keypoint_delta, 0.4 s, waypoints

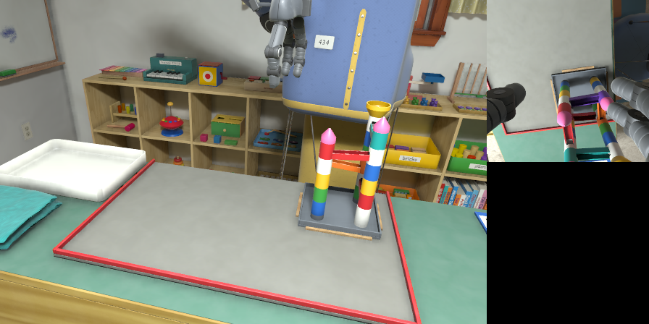R 96 171 809, 2 100 1, 43 -1 90, 92, tips 0 -58 177, 15 57 178, -15 57 178. Base. Camera 548, 1 44 90, 100 -3 0

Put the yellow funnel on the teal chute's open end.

done
